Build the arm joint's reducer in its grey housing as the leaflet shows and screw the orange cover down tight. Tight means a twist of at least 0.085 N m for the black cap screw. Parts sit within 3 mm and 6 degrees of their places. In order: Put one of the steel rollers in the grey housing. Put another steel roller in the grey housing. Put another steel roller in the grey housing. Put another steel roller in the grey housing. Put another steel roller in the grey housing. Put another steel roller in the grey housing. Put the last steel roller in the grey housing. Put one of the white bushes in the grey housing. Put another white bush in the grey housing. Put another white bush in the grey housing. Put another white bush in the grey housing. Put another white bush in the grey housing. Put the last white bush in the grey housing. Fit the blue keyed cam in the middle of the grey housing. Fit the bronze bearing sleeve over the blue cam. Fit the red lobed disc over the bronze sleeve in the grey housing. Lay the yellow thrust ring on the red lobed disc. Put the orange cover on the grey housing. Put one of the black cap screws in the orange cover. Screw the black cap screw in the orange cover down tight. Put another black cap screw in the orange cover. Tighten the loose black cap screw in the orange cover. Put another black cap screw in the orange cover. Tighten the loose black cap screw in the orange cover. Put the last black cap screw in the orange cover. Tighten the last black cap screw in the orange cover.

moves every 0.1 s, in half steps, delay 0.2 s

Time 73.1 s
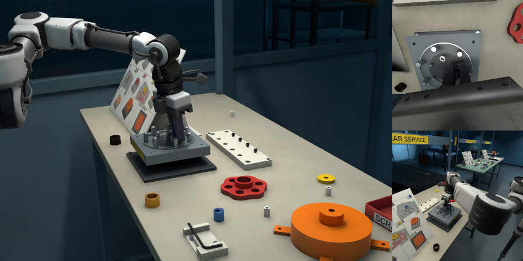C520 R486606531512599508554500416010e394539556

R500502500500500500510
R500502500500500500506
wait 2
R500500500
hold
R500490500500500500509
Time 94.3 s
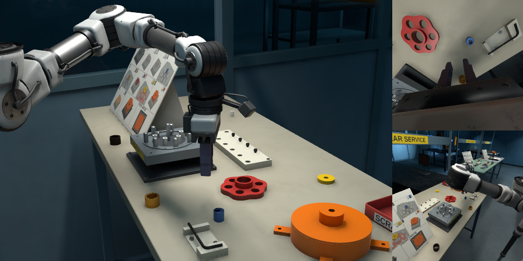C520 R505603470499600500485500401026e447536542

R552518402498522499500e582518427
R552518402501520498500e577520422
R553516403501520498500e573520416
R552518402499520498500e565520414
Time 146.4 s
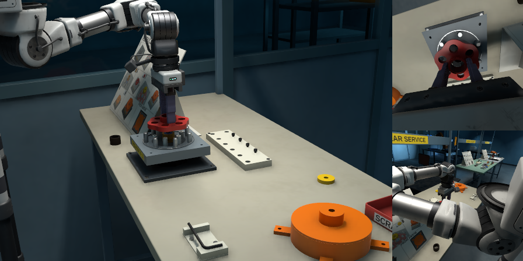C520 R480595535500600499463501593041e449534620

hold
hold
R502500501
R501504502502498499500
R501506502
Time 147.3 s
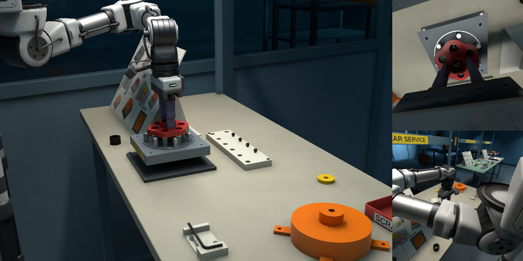C520 R479598536501600501463499593041e449535620

R500504500
R500504500
R500502500
R500502500
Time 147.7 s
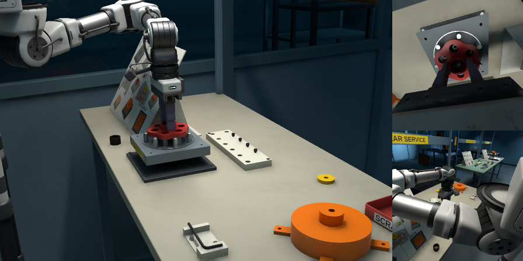C520 R480599536501600501463500593041e449535620

R500504500
R500498500
hold
hold
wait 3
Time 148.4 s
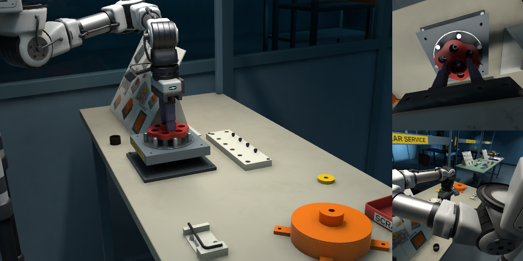C520 R480599536501600501463500593041e450535620

hold
R500500500498500499500
R500500500498500501500
hold
R500500500
hold
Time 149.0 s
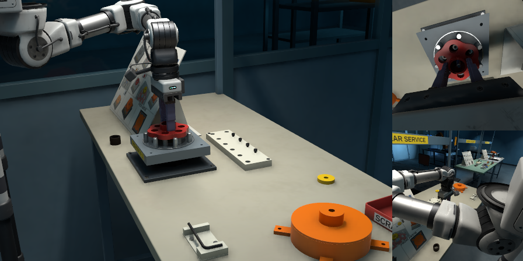C520 R480599536500600500463500593041e449535621

R498500499
hold
R500500500
R502500501
R502502501
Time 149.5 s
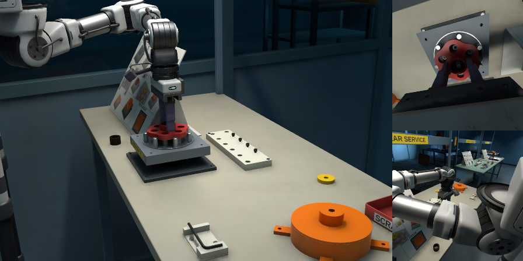C520 R479600536500600500463500593041e449536621

R500504500
R500504500
R498506499
R500508500
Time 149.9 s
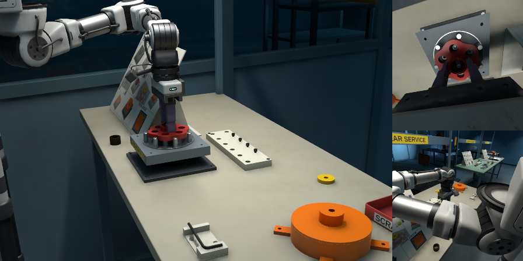C520 R480600536500600500463500593041e449536621

R500510500
R500510500
R500510500
R500510500
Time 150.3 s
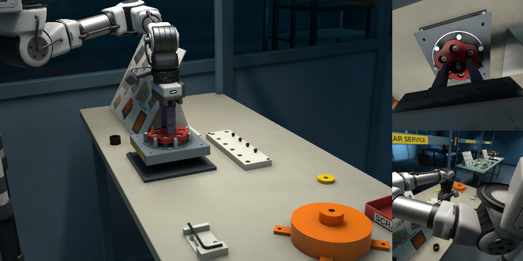C520 R480602536500600500463500593041e449537621

R500510500
R501510498
hold
R500502500
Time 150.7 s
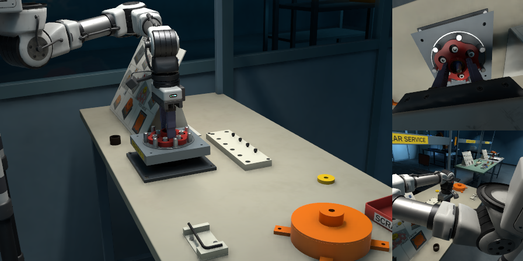C520 R480605536500600500463500593041e450538621

hold
hold
R500498500
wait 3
R500500500500500500510
R500500500500500500504
R500498500500500500512
R500486500
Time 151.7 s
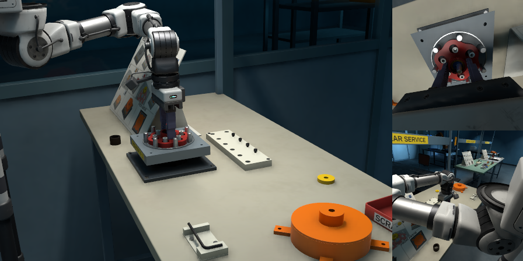C520 R480605536500600500463500593041e450539621

R502468501
R511450497
R527444491501502498500
R553458481499504496500e519476476
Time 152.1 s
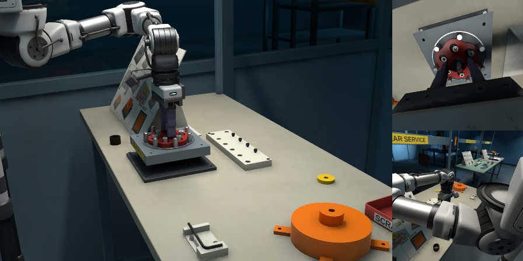C520 R480602536500600500463500593049e450538621

R575480475500506492500
R596502466501508488500
R608516463504510487500
R614526463504510487500e547510442
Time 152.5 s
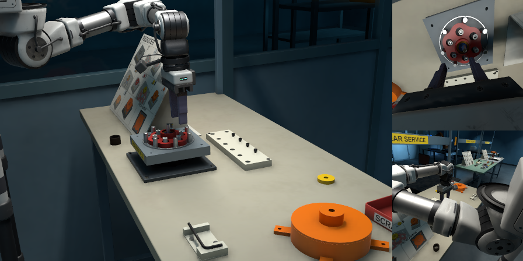C520 R489593533503600500465502594053e453533616

R614528463502510484500e543512443
R612530462503510482500e542516439
R612532462503510482500e540522436
R613532461502510484500e537520435
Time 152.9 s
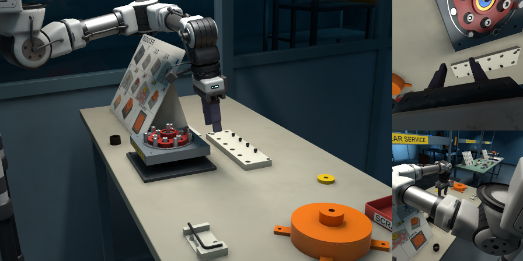C520 R511597525512599501472502596053e463536605

R612530462502510484500e536518429
R612530462504510485500
R614530463505510483500
R614532461505510483500
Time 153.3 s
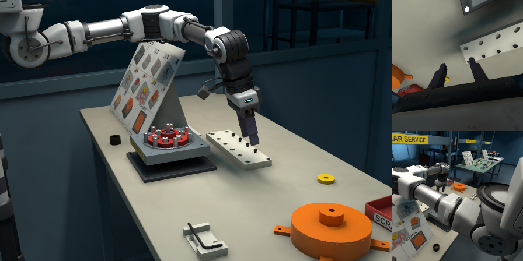C520 R534603518522597502478503598053e470540591

R612530462505510483500
R608528463504508487500
R601528466503506488500
R580526472
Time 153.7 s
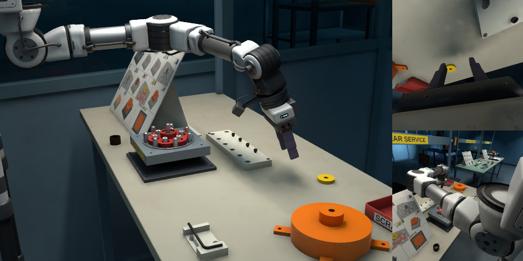C520 R556609510532595504485501599053e476546574

R557522481
R530514490
R512506495
hold
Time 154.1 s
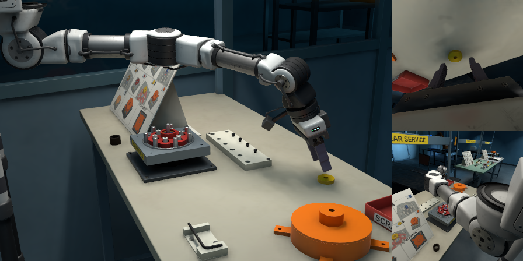C520 R573614505536593504488500599053e478552555

hold
hold
R500518500
R502536499e499512489
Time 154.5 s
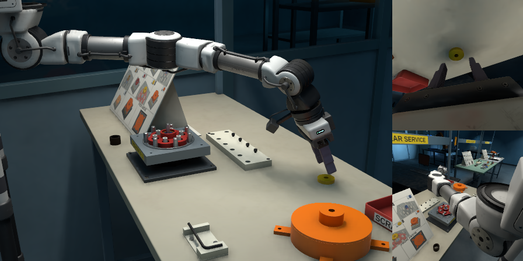C520 R574615504537593504488500599053e478553552

R502544499
R502534499
R500520500
hold
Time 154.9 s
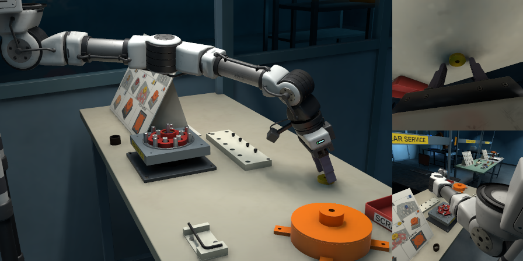C520 R575622504537593504488500599053e478555550

hold
R500500500500500500477
hold
hold
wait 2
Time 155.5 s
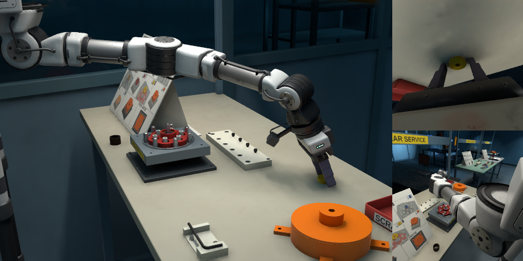C520 R575623504537593504488500599053e478556550

hold
R498496499
R498476499
R500450500500500500490
R500420500
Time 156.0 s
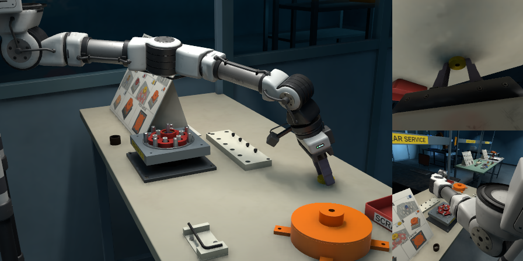C520 R575623504537593504488500599038e478556550

R498404501
R488406505e499446527
R475422510e499450541
R455444514e497458563
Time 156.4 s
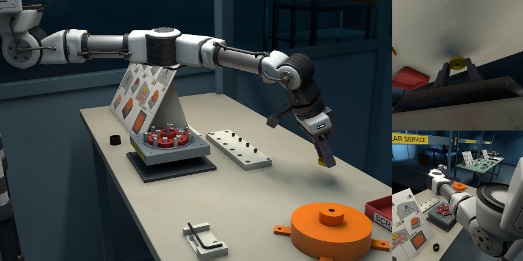C520 R574609504537593504488501599038e478549553

R435464519e492466583
R413480528e485470600
R397492534e477472606
R390496536
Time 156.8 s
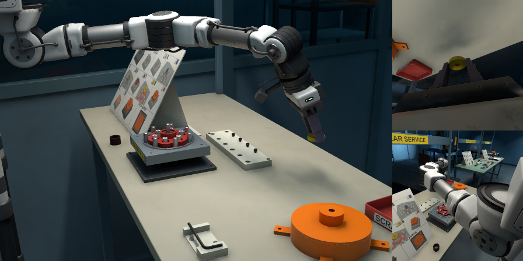C520 R566596506538593504488500599038e477540565

R389498536
R389496534
R389496534499502502500e465476573
R389496536
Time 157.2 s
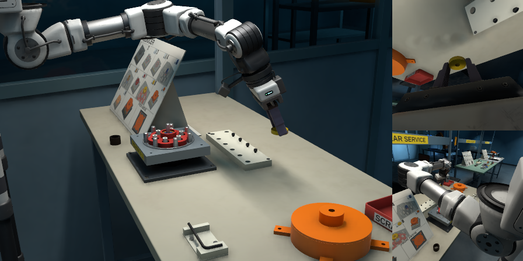C520 R545595513538592504488500599038e472535585

R389496536
R389496534
R391494534e457480557
R391494534
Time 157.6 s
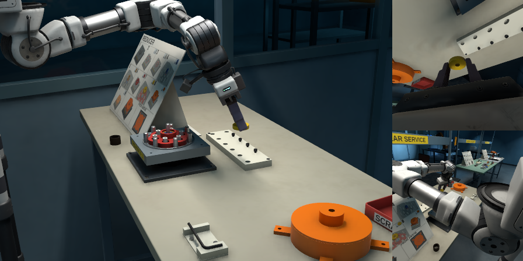C520 R523594520538592504489501599038e464531600

R389496534
R389496534
R391498534500500500500e454484545
R398498532
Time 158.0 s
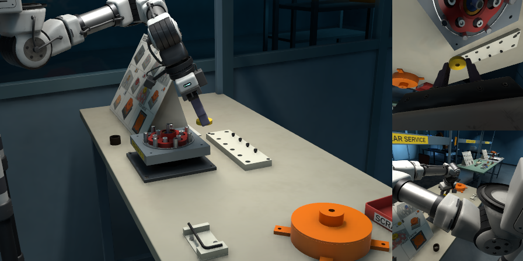C520 R501593527538592504489501599038e456528611

R411498529
R439500525
R472502519
R505508514
